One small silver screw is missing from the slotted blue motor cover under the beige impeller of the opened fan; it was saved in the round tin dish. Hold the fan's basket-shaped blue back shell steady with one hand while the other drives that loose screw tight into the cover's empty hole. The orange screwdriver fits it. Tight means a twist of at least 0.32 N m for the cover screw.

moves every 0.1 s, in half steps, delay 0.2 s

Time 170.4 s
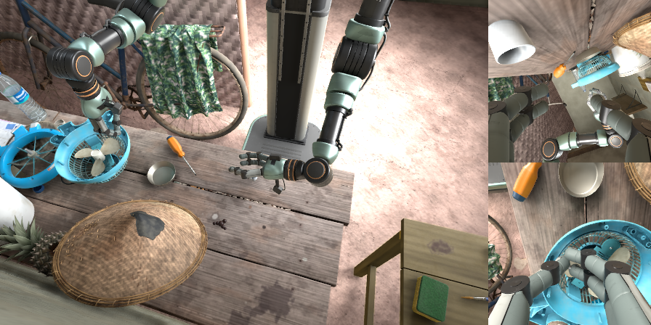C558 R394661381498600498458497409000t500492645i512503646m488506647e423615456 L491682358409527530460451423050t500534646i512467646m488467647e571628405

R447498512500536502500
R445498512500536502500
R447500512500536500500
R450506513500534500500
R457516512500530500500
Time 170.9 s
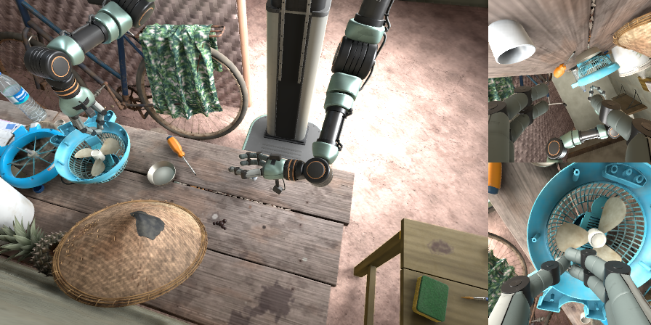C558 R381662383497600499433497426000t500492645i512503646m488506647e417609456 L491682358409527530460451423050t500534646i512467646m488467647e571628405

R469528508500522502500
R481536506498514502500
R492534503
R500526502500502500500
R502512502
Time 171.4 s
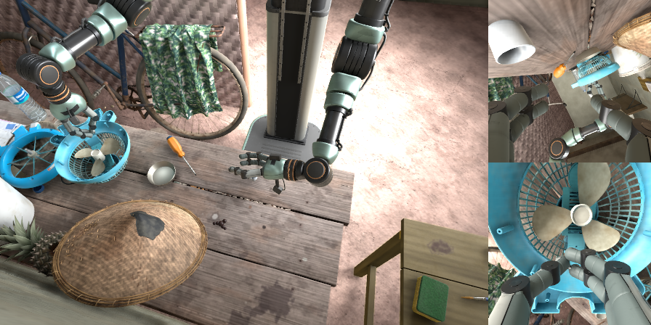C558 R373670385497600499421497439000t500492645i512503646m488506647e417609454 L491682358409527530460451423050t500534646i512467646m488467647e571628405

R502502502
hold
hold
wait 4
R504508501498500502500
R504522501496500503500
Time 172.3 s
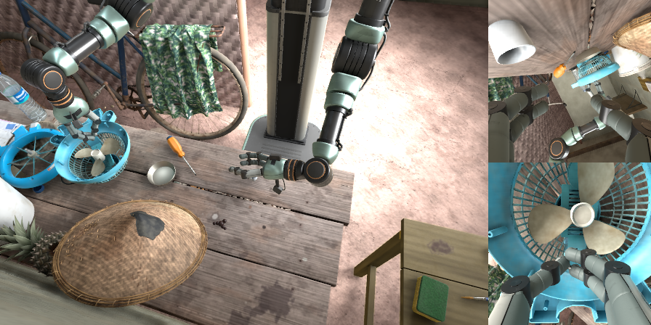C558 R373672385497600499421497439000t500492645i512503646m488506647e418609453 L491682358409527530460451423050t500534646i512467646m488467647e571628405

R505534503494500501500
R503538504494500501500
R501534504494494501500
R498526500496488503500
R494516499498482502500
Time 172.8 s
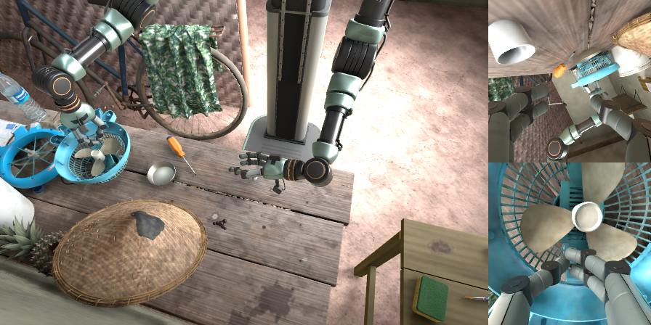C558 R373681385496600495423493437000t500492645i512503646m488506647e420612454 L491682358409527530460451423050t500534646i512467646m488467647e571628405

R491506496498476500500
R489500494498470500500
R489500494500468500500
R491498496500472500500
R493498495500476500500
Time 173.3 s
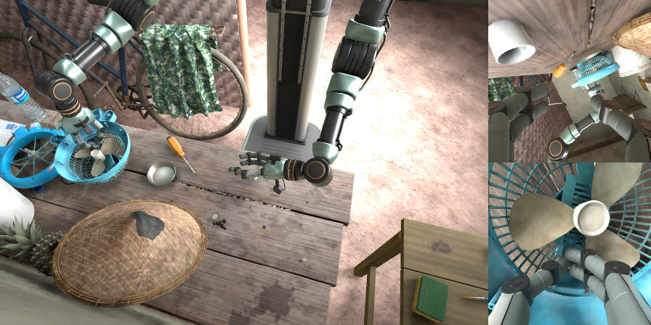C558 R370683384497600493440493420000t500492645i512503646m488506647e420611451 L491682358409527530460451423050t500534646i512467646m488467647e571628405

R495496497500482502500
R498496498500490502500
R500496502500498500500
R505498503500506500500
R507498505500512500500
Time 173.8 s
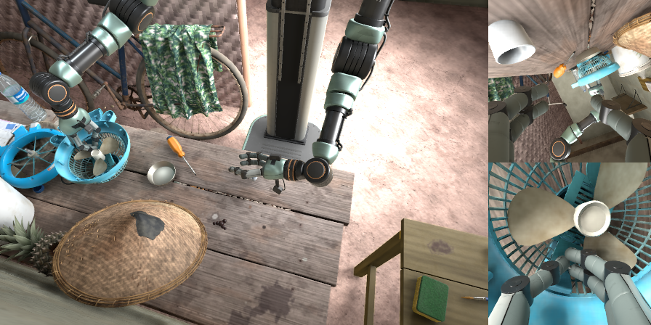C558 R369683383498600493448493415000t500492645i512503646m488506647e419610449 L491682358409527530460451423050t500534646i512467646m488467647e571628405

R509500506500516500500
R507500507500514500500
R505500503500508500500
R504498501498504500500
hold
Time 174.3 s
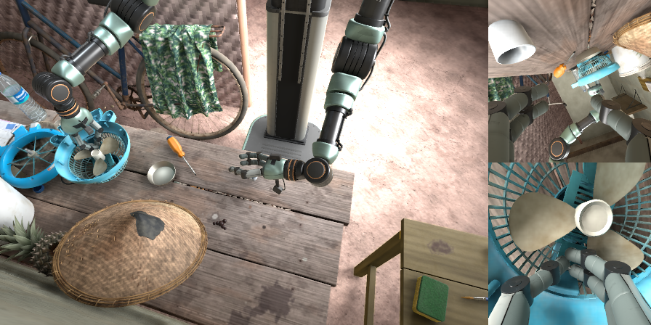C558 R370684384497600493440493420000t500492645i512503646m488506647e420611450 L491682358409527530460451423050t500534646i512467646m488467647e571628405

R502498502
hold
hold
R500498502
hold
R500500502
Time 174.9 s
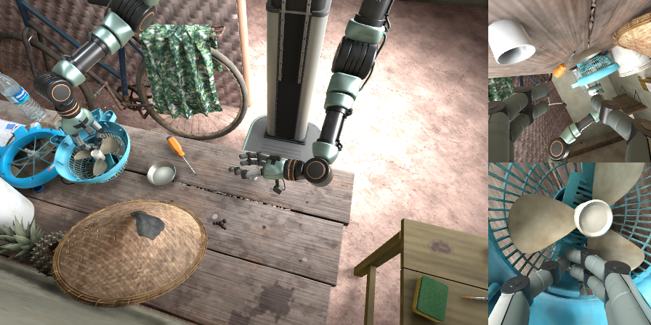C558 R370684384497600493440492421000t500492645i512503646m488506647e420611451 L491682358409527530460451423050t500534646i512467646m488467647e571628405

R502502502
hold
hold
hold
hold
R502500502
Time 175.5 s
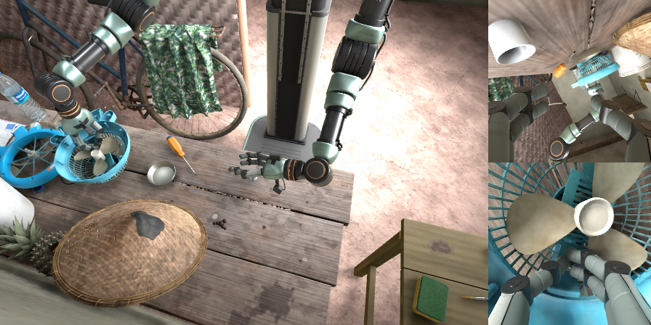C558 R370685384497600492440492421000t500492645i512503646m488506647e420611450 L491682358409527530460451423050t500534646i512467646m488467647e571628405

Rt500504498m500496498
hold
hold
R502502502
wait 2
R504500501502500500500
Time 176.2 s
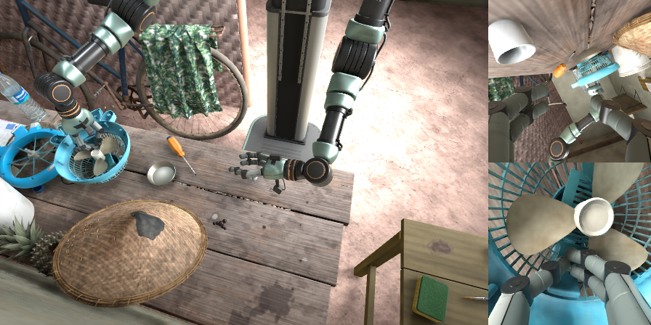C558 R370685384497600492440492421000t500492645i512503646m488507647e420611450 L491682358409527530460451423050t500534646i512467646m488467647e571628405

R504498501
R504498501504500499500
R502496500508500499500
R502494500508500501500
R502494500508500501500
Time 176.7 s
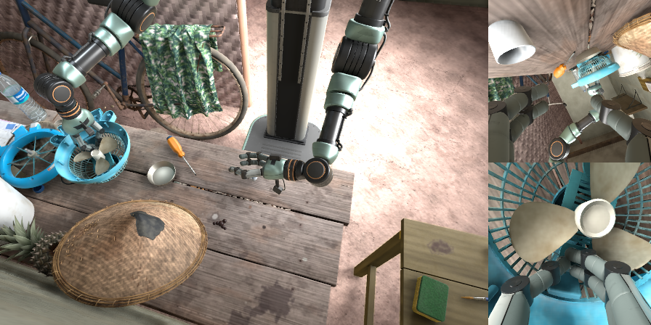C558 R370685384498600495439495421000t500492645i512503646m488507647e420611448 L491682358409527530460451423050t500534646i512467646m488467647e571628405

hold
hold
hold
hold
hold
R500498500
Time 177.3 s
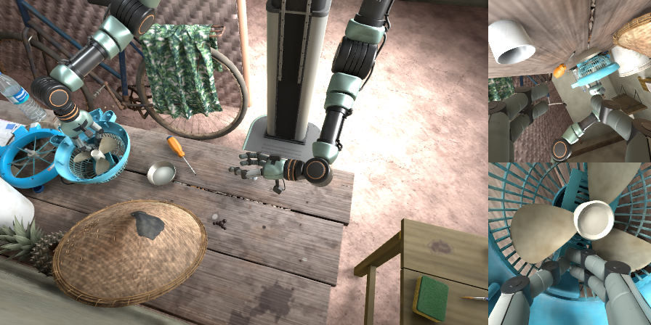C558 R370685384497600499439498420000t500492645i512503646m488507647e421610446 L491682358409527530460451423050t500534646i512467646m488467647e571628405

hold
R502500502
hold
hold
hold
hold
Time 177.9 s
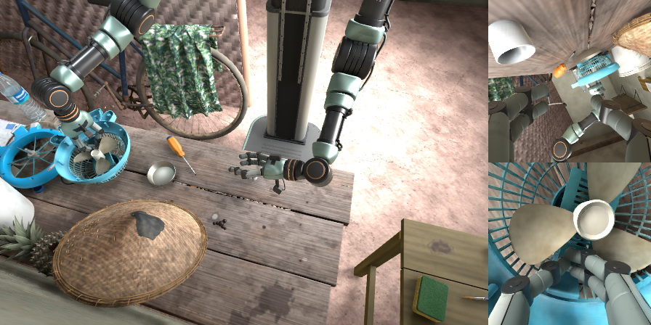C558 R370685384497600499439498420000t500492645i512503646m488507647e421610445 L491682358409527530460451423050t500534646i512467646m488467647e571628405

hold
hold
R502498502
hold
hold
hold
R502500502
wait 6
R502498502
hold
hold
Rt500501500m500497499
Rt500501500i500499500m500499500
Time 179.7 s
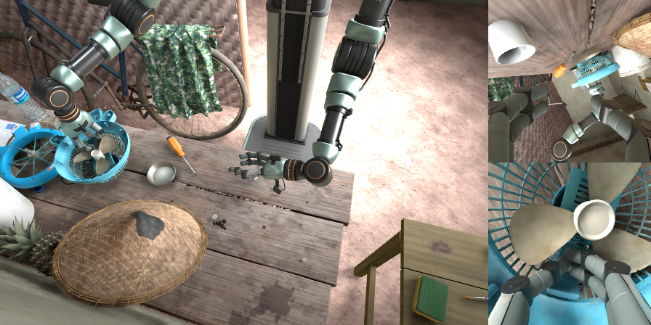C558 R370685384497600499439498420000t500492645i512503646m488507647e421610445 L491682358409527530460451423050t500534646i512467646m488467647e571628405

Rt500498500i500502500m500502500
Rt500497500i500503500m500502500
Rt500498500m500502500
hold
Rt500499500
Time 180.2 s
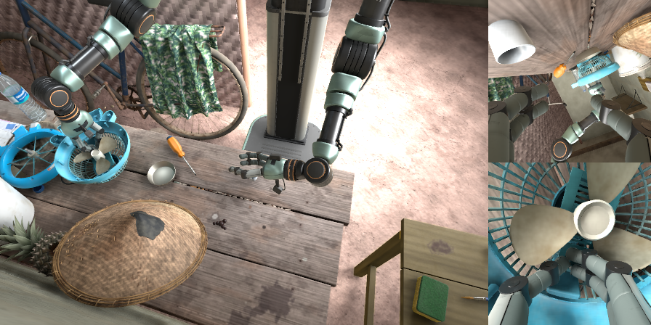C558 R370685384497600499439498420000t500490645i512505646m488509647e421610445 L491682358409527530460451423050t500534646i512467646m488467647e571628405

hold
Rm500502500
Rt500499500
hold
hold
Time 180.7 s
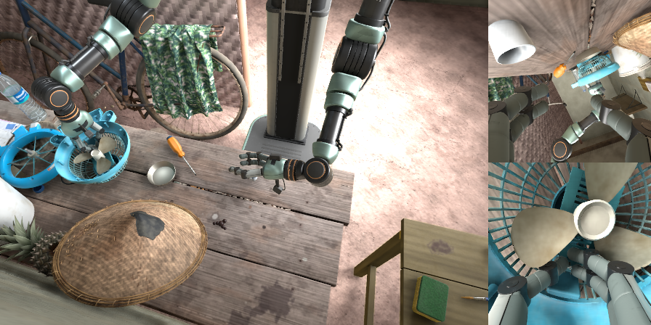C558 R370685384497600499439498420001t500490644i512506646m488510646e421610445 L491682358409527530460451423050t500534646i512467646m488467647e571628405

Rt500498501
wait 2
R502494502
R502490502m500499500
R502486502t500500501i500502500
R502486502t500501500i500503500
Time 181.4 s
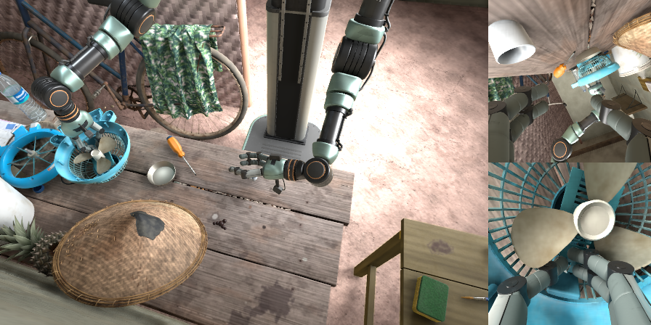C558 R370684384497600499439498420003t500488645i512506646m488510647e420610446 L491682358409527530460451423050t500534646i512467646m488467647e571628405

R502482500
R502478500i500503501
R502468502
R503460504
R500458502
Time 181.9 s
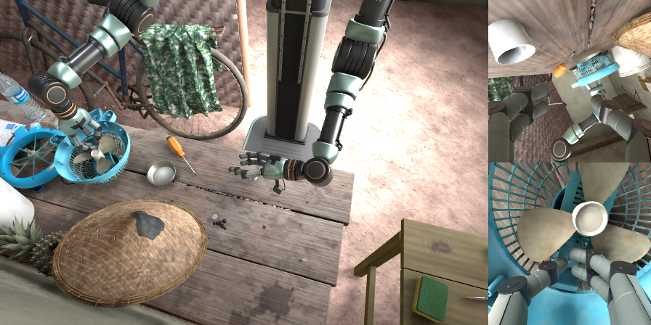C558 R370680384497600499439498420003t500489645i512509646m488509647e419610447 L491682358409527530460451423050t500534646i512467646m488467647e571628405

R502460500
R502464502
R502472502
R502484502
hold
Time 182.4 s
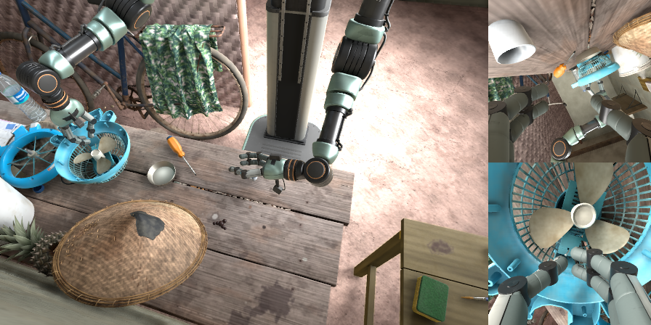C558 R370671384497600499439498420003t500489645i512510647m488509647e417608450 L491682358409527530460451423050t500534646i512467646m488467647e571628405

hold
hold
R502490502t500492500i500509500m500509500 L506494499496502501500
R502480502t500483500i500517500m500517500 L509490496492504499500
R502476502t500476500i500524500m500524500 L513486494485506497500
R500476502t500473500i500527500m500528500 L517480493481510497500
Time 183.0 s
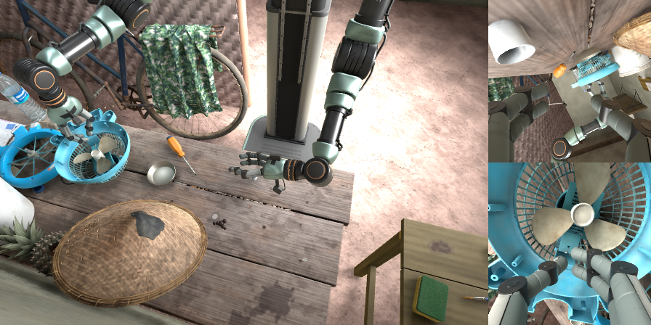C558 R370668384497600499439498420016t500483645i512516647m488516647e416607450 L492681358409528531459449425050t500534646i512467646m488467647e571628405

R498478500500502500500t500472500i500529500m500529500 L523476490477512496500
R495478497500504500500t500472500i500529500m500529500 L526472485471514495500
R493482495500504502500t500471500i500526500m500526500 L528470485469514496500
R491486496498506502500t500476499i500524499m500524499 L528468485469516496500
R489490496498506502500t500485499i500517499m500517499 L530470484468516494500
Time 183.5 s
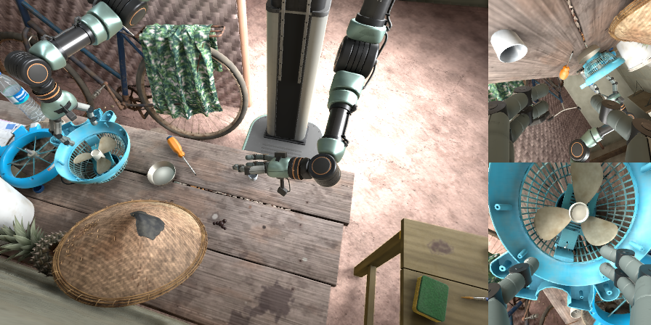C558 R369664383497600499438498422091t500445646i512553648m488553647e415606450 L497676355413537533450437440050t500534646i512467646m488467647e573629407

R489492496498506502500t500492499 L528470485468516494500
R489492494498506502500t500496500 L528470485469516496500
R489494494498508502500t500499500 L528468485469516496500
R489496496498508502500 L528470485469516496500
R489496496498506502500 L528470485468516494500
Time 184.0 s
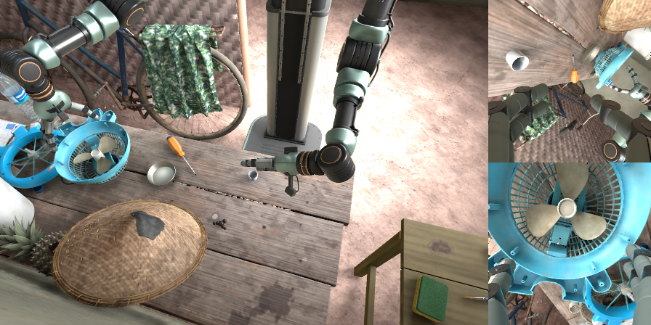C558 R365662381495600498433495426126t500424645i512574647m488574646e414605447 L504668350421553532439426471050t500534646i512467646m488467647e575629407

R489496496498506502500 L528470487470514493500
R489496494498506502500 L528468487469514496500
R489494494498506502500 L528470487469516496500
R489494496498506502500 L526472487473516495500
R489496496498508502500 L520476488477512496500
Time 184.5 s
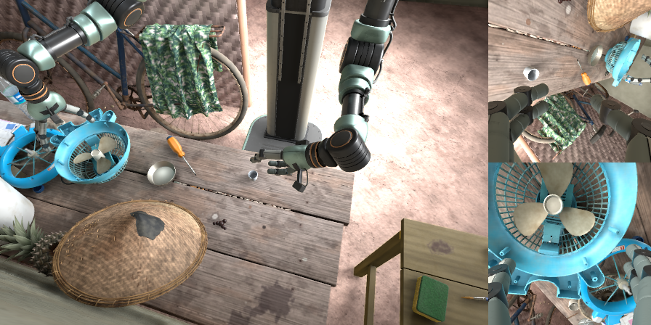C558 R361662380494600497429494429126t500425645i512574647m488574646e414603444 L511661346427564526434425499050t500534646i512467646m488467647e577630407

R489496494498508502500 L519480491479510498500
R489496494498506502500 L513486496486506499500
R489496496499506504500 L510490498491504497500
R489494496499506504500 L506496499496502499500
R489496496498506502500
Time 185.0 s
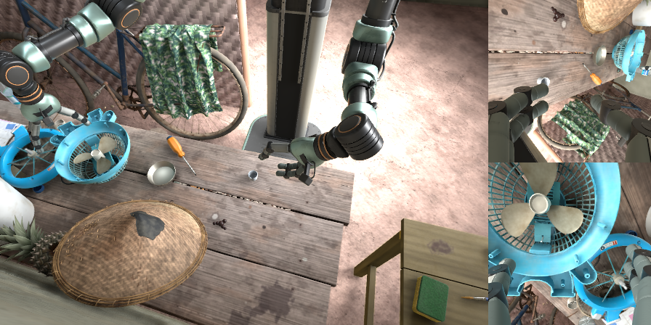C558 R357661378491600496425491435126t500425645i512574647m488574646e414602441 L516656343432571520432429519050t500534646i512467646m488467647e578630407

R489496494498508502500 L502498502
R489494494498508502500
R489494496498506502500
R489496496498506502500
R489496494498506502500
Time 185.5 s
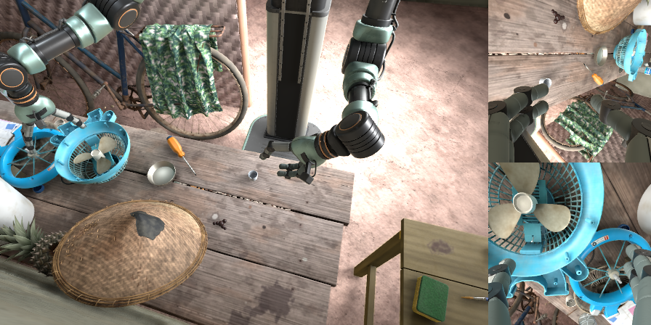C558 R354661376489599496421489440126t500425645i512574647m488574646e414600438 L516656343432571519432429520050t500534646i512467646m488467647e578630407

R489496494500506502500
R489494496500506502500
R489494496498506502500
R489496496498506502500
R493496497498506502500
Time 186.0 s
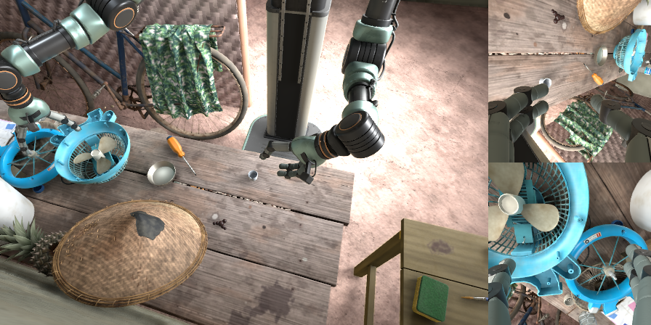C558 R350661374488599496418488444126t500425645i512574647m488574646e414597433 L516656343432571519432429520050t500534646i512467646m488467647e578630407

R498496500
hold
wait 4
L504498499
hold
hold
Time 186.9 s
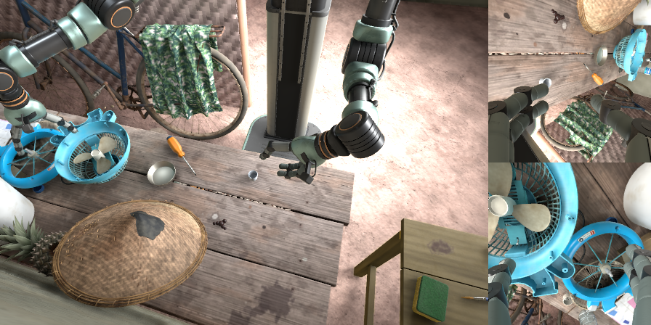C558 R349661374487599496417486446126t500425645i512574647m488574646e414596432 L516656343432571519432429520050t500534646i512467646m488467647e578630407

hold
R502502502 L502504502
R502514502e501516496 L502516502e500518498
R504530501e501536496 L502532502e499536496
R504544501e501546496 L502546502e500546498
R502548500e503542493 L502548500e500544498
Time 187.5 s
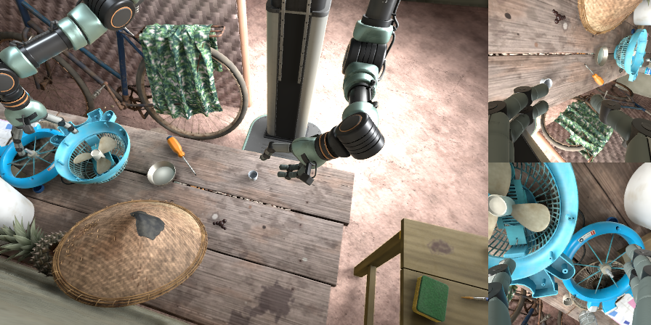C558 R349665374487599496417487446126t500425645i512574647m488574646e414600432 L516660343432571519432429520050t500534646i512467646m488467647e578633407

R502546502e501542494 L502548502e500542498
R502536502e500542498 L502538502e499542496
R502518502e500532500 L502522502e497532496
hold
hold
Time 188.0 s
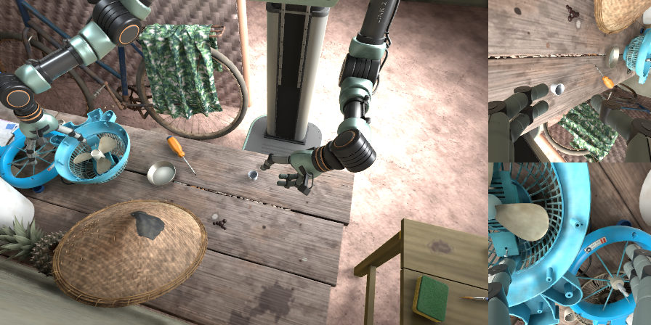C558 R349675374487599496417486446126t500425645i512574647m488574646e414611432 L516671343432571520432429520050t500534646i512467646m488467647e578645407

hold
hold
hold
R505508503 L502498502
R505516505
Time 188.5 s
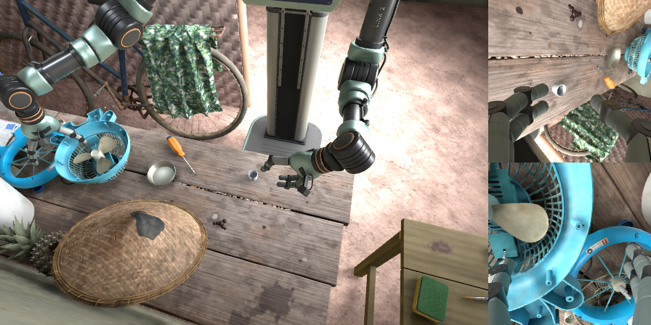C558 R349676374487599496417486446126t500425645i512574647m488574646e414611432 L516671343432571519432429520050t500534646i512467646m488467647e578645407

R505522505
R505522503
R507518503
R507512503
R505508505
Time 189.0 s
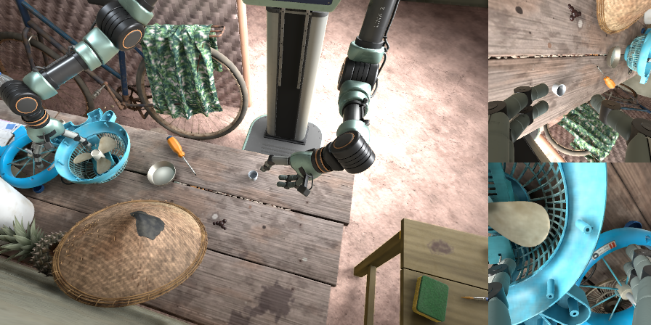C558 R349681374487599496417487446126t500425645i512574647m488574646e414612431 L516671343432571519432429520050t500534646i512467646m488467647e578645407

R503506506
hold
hold
hold
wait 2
R505498503
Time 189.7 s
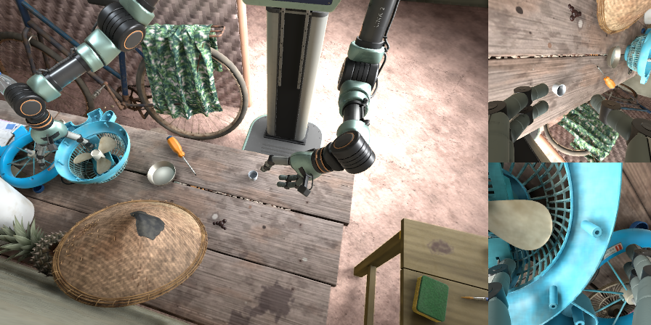C558 R350683375487599496417487446126t500425645i512574647m488574646e415612431 L516671343432571519432429520050t500534646i512467646m488467647e578645407

hold
R505498503
R505498503t500499500
R507498505
hold
R505498503
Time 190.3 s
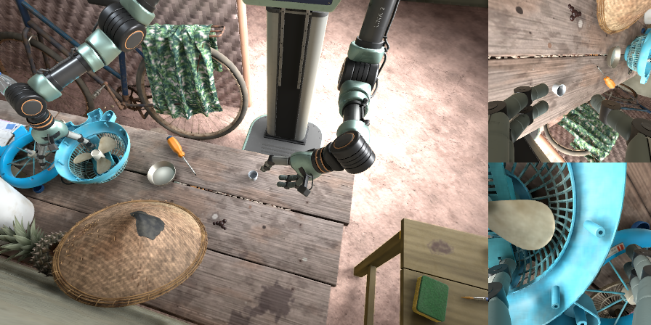C558 R350683375487599496417487446126t500425646i512574647m488574646e415613433 L516671343432571519432429520050t500534646i512467646m488467647e578645407

R505498503
R505498503
hold
hold
hold
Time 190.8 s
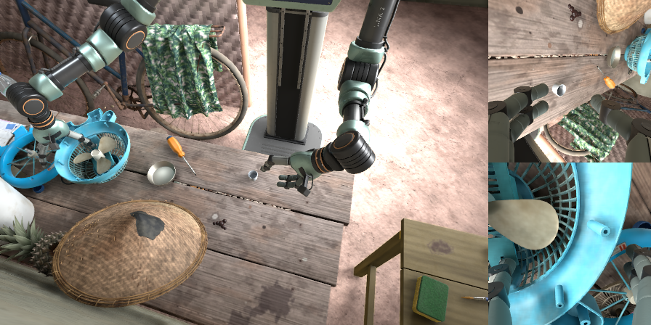C558 R351683376487599496417487446126t500425646i512574647m488574646e415614433 L516671343432571519432429520050t500534646i512467646m488467647e578645407

hold
R502496502
R500492500
R502488502t500499499
R505486503
R509490506
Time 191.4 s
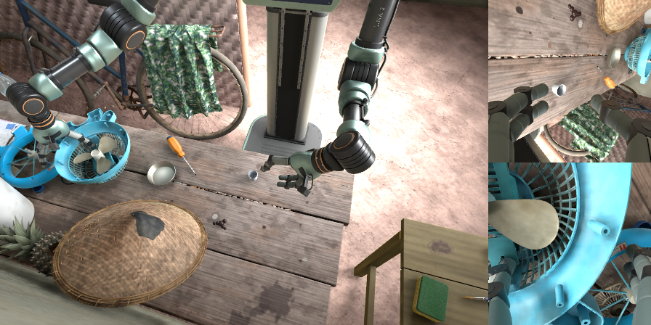C558 R351682375487599496417487446126t500425645i512574647m488574646e415614434 L516671343432571519432429520050t500534646i512467646m488467647e578645407

R514492508
R516498509t500501500
R512500508t500501501
R507500505
hold
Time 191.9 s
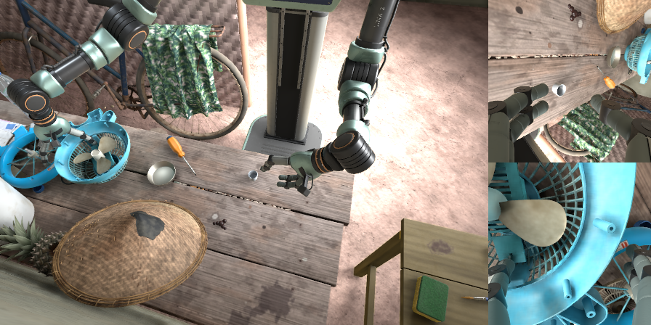C558 R353682377487599496417486446126t500425645i512574647m488574646e415617438 L516671343432571519432429520050t500534646i512467646m488467647e578645407

hold
hold
hold
hold
hold
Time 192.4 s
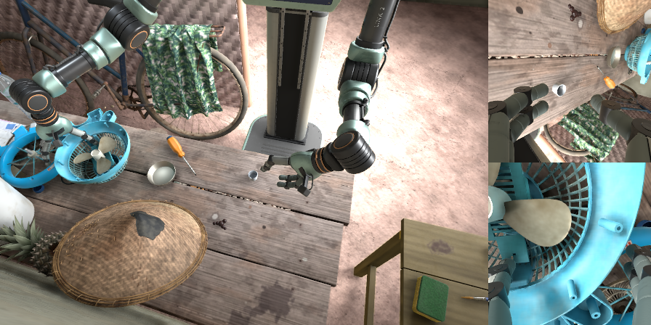C558 R353682377487599496417487446126t500425646i512574647m488574646e415617438 L516671343432571519432429520050t500534646i512467646m488467647e578645407

hold
hold
hold
R503498504
hold
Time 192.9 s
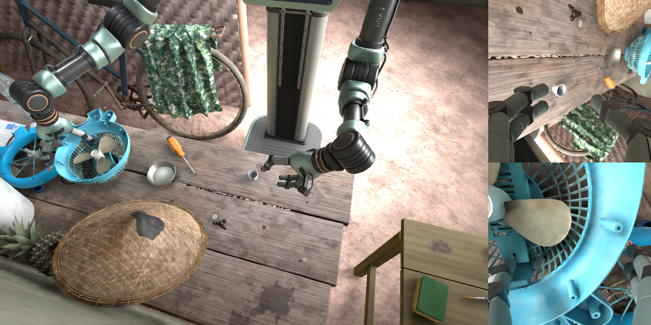C558 R353682377487599496417487446126t500425646i512574647m488574646e415617438 L516671343432571519432429520050t500534646i512467646m488467647e578645407

R501500504t500500499
R500500502
R500498500
R500498498
hold
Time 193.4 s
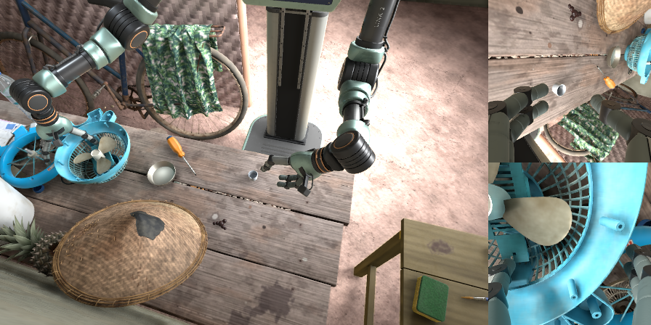C558 R353682377487599496417487446126t500425645i512574647m488574646e415617438 L516671343432571519432429520050t500534646i512467646m488467647e578645407

Rt500500501
hold
Rt500501501
hold
hold
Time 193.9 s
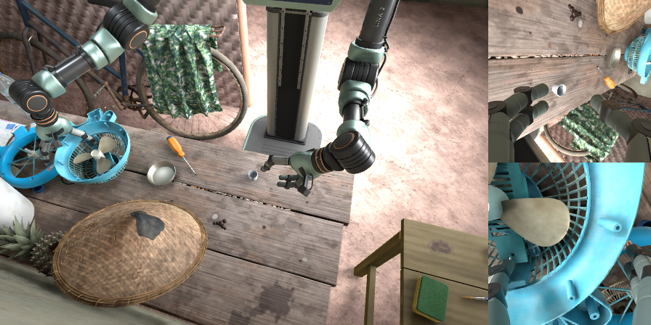C558 R353682377487599496417487446126t500424645i512574647m488574646e415616438 L516671343432571519432429520050t500534646i512467646m488467647e578645407

Rt500501501
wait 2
R502498500
hold
R502496498t500501500
hold
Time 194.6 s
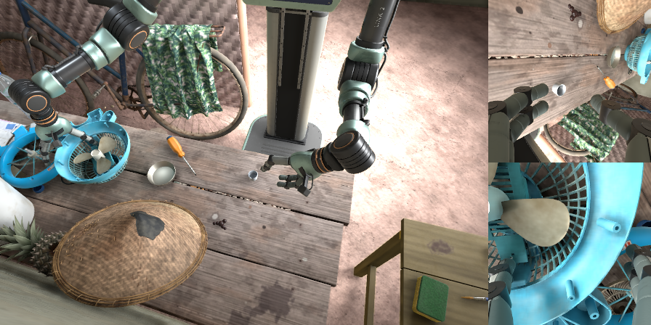C558 R353682377487599496417487446126t500425646i512574647m488574646e415616437 L516671343432571519432429520050t500534646i512467646m488467647e578645407

R502498500
hold
hold
hold
R500494500
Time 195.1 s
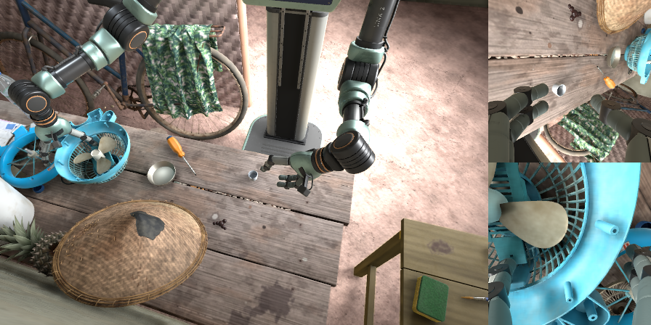C558 R353682376487599496417487446126t500425646i512574647m488574646e415616437 L516671343432571519432429520050t500534646i512467646m488467647e578645407

R498492498t500500499
R495492497
R495494497t500499500
R493496495t500499500
R493498497
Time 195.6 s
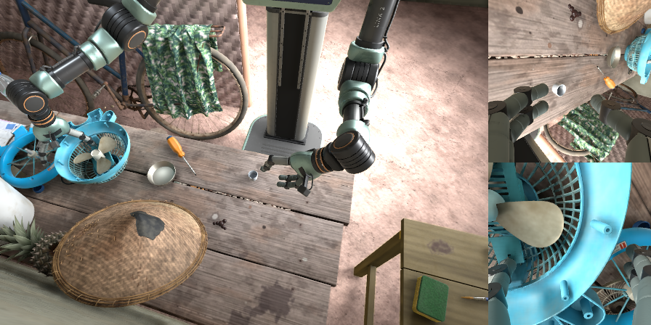C558 R351681376487599496417487446126t500425645i512574647m488574646e415615435 L516671343432571519432429520050t500534646i512467646m488467647e578645407

R496500499
R498502500
R500504502
R502502502
R502500502
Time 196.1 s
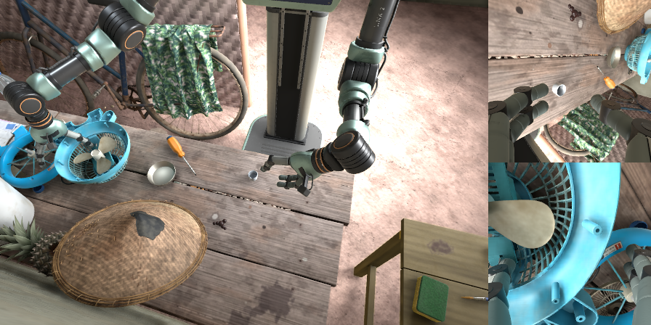C558 R350682375487599496417487446126t500425645i512574647m488574646e415613432 L516671343432571519432429520050t500534646i512467646m488467647e578645407

hold
R502498502
hold
hold
hold
hold
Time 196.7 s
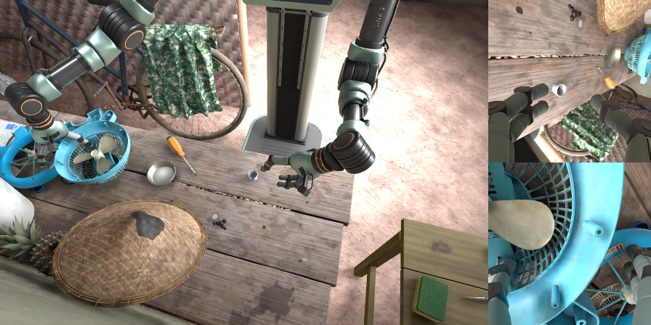C558 R350683375487599496417487446126t500425645i512574647m488574646e415613432 L516671343432571519432429520050t500534646i512467646m488467647e578645407

hold
R505496503
R505496505
R505496505
R507496505
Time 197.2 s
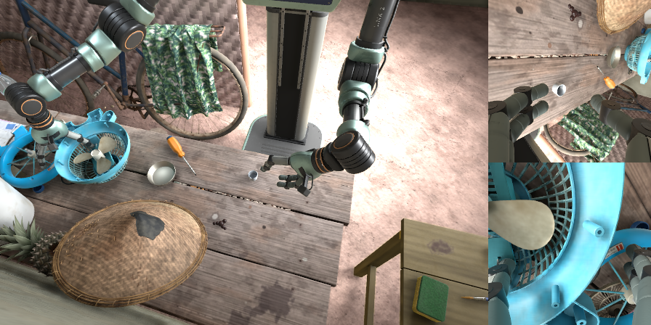C558 R350683375487599496417486446126t500425645i512574647m488574646e415613433 L516671343432571519432429520050t500534646i512467646m488467647e578645407

hold
R505498505
R505496503
R507496503
hold
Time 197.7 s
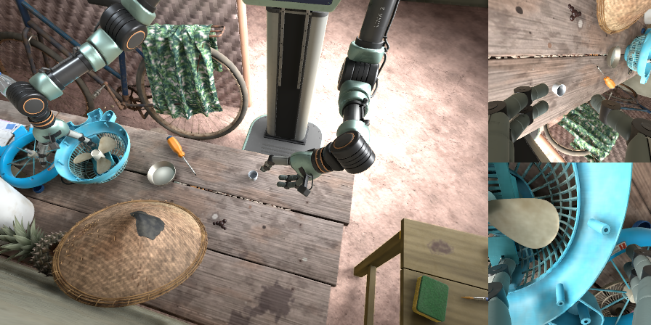C558 R351683376487599496417486446126t500425645i512574647m488574646e415614435 L516671343432571519432429520050t500534646i512467646m488467647e578645407

R507498503
hold
hold
hold
R500494500
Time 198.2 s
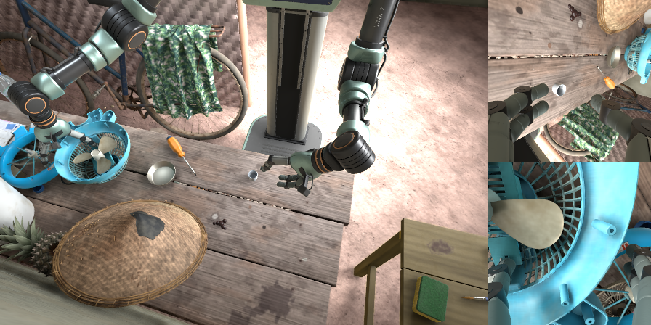C558 R352683376487599496417487446126t500425645i512574647m488574646e415615435 L516671343432571519432429520050t500534646i512467646m488467647e578645407

R500492498
R504490497
R508488499
R514488498
R518492499
